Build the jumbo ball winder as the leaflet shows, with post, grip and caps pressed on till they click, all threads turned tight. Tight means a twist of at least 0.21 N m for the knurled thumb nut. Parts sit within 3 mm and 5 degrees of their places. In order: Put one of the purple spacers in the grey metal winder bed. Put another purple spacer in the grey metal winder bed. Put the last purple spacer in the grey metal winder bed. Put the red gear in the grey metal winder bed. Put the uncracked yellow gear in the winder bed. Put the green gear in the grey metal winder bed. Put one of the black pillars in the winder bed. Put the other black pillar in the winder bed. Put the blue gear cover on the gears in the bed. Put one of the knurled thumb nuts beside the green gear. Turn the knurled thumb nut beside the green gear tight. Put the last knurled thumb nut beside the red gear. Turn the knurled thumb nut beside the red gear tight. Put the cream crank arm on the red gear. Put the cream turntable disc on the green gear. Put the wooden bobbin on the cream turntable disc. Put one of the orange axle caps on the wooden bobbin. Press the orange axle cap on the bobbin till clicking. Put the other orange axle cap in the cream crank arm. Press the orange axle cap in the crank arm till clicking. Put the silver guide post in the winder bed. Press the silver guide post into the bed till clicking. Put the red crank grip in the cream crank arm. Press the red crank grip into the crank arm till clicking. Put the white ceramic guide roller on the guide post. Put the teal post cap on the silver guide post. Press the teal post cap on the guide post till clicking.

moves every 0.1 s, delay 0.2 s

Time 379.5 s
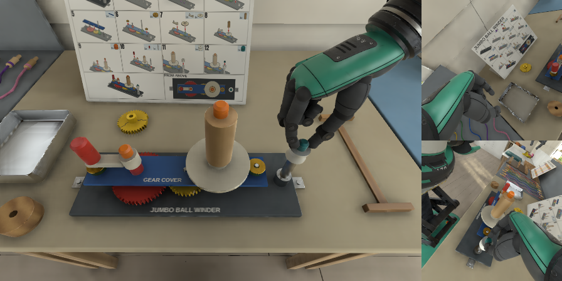C553 R532554292500598479400500499003t515534624i516559625m506544573r490541564l479539559e619530256 L388512299509599496457500410015t515474624i515432626m506456574r490460566l479461560e371524224 E500534

R500496500m500500497
R500496500m500500497r500500497l500500498
Rm500500497r500500497l500500498
hold
Rm500500497r500501497l500501498
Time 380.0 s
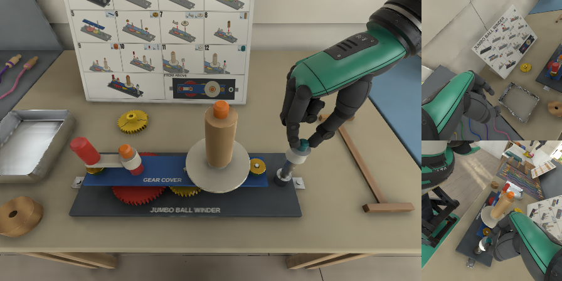C553 R532554292500598479400500499003t515534624i516559626m506544568r490540560l479540555e619530256 L388512299509599496457500410015t515474624i515432626m506456574r490460566l479461560e371524224 E500534

hold
Rt501506499i501494498m500500499r500500499l500500499
Rt501500500i500499500m500500502r500499501l500499501
Rt500499500i500501500m500500502
Rt500499500i500502500r500500501
Rt500498500
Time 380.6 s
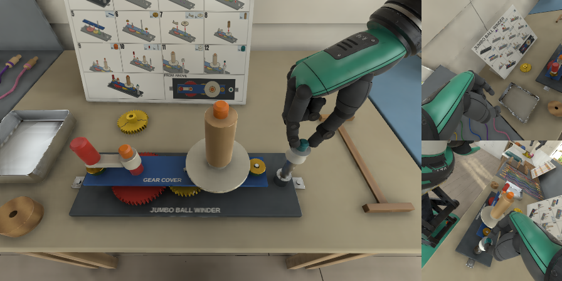C553 R532554292500598479400500499003t515533624i516559626m506544565r490541557l478541552e619530256 L388512299509600496457500410015t515474624i515432626m506456574r490460566l479461560e371524224 E500534

Rt500497500i500503500
Rt500494500i499507500m500500502r500500502l501500502
Rt500496500r500500504l500500503
Rt500497500m500501503r500499504l500500503
Rm500500502r500499503l500500503
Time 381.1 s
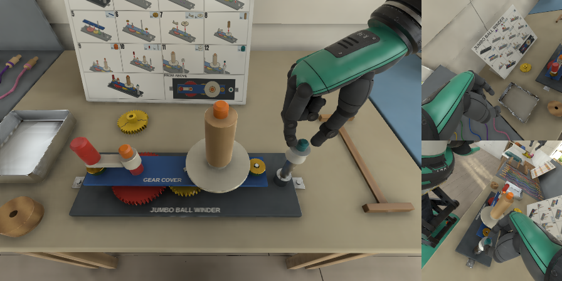C553 R532553292500598480400500499011t515528624i516565626m507544568r490540560l479540554e619530256 L388512299509599496457500410015t515474624i515432626m506456574r490460566l479461560e371524224 E500534

Ri500500499m500500502r500500502
Rm500500502r500500502
R503493497m500500502l500500501
R508482493r500500502e504493493
R516472488t500493500i500506500m500500502l500500501e507489486
R523466482t500488500i500512500l501499501
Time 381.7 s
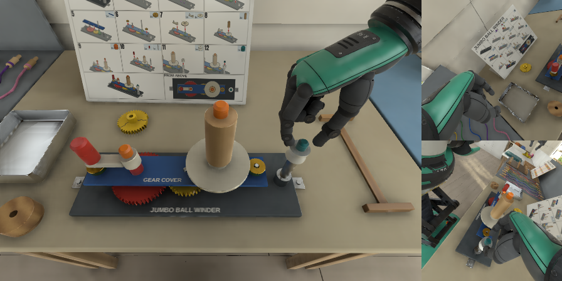C553 R532553292500598479400500499014t515526624i515567625m507544572r490540565l478540558e619529256 L388512299509599496457500410015t515474624i515432626m506456574r490460566l479461560e371524224 E500534

R527463478t500483500i500516500m500499501
R529463476i500512500
R529464477499500500500i500507500
R528467478
R524475482
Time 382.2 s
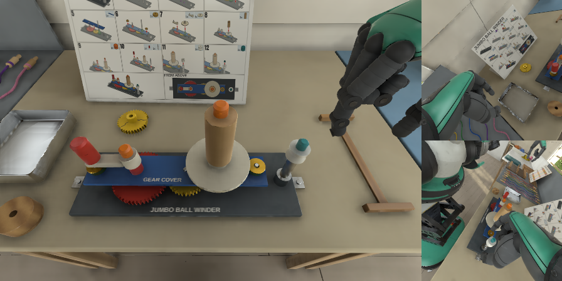C553 R542538284500598480400500499034t515513624i515581625m507544574r490540566l479539559e624525246 L388512299509599496457500410015t515474624i515432626m506456574r490460566l479461560e371524224 E500534

R519485485
R512494491
R506498496
hold
hold
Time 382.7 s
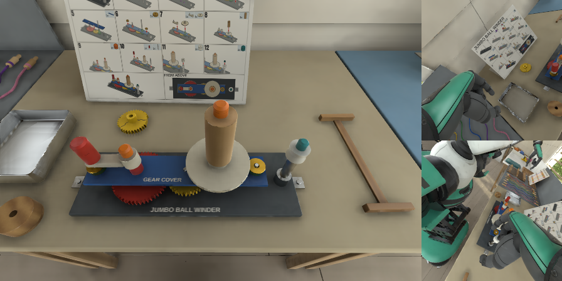C553 R554526275500598480400500499041t515508624i515585625m507543574r490540566l479539559e626524237 L388512299509599496457500410015t515474624i515432626m506456574r490460566l479461560e371524224 E500534

hold
hold
hold
hold
hold
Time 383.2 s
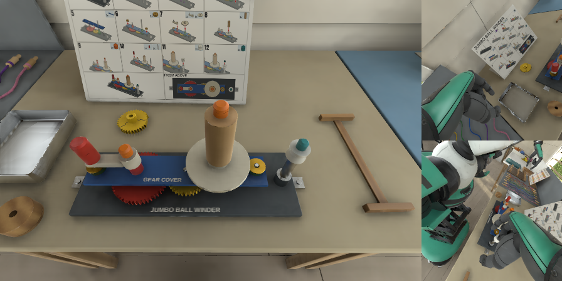C553 R555526275500598479400500499041t515508624i515585625m507543574r490540566l479539559e626524237 L388512299509600496457500410015t515474624i515432626m506456574r490460566l479461560e371524224 E500534

hold
hold
hold
hold
hold
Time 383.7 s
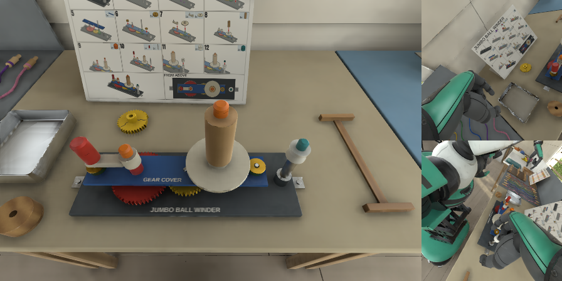C553 R555526275501598479400500499041t515508624i515585625m507543574r490540566l479539559e626524237 L388512299509600496457500410015t515474624i515432626m506456574r490460566l479461560e371524224 E500534

done
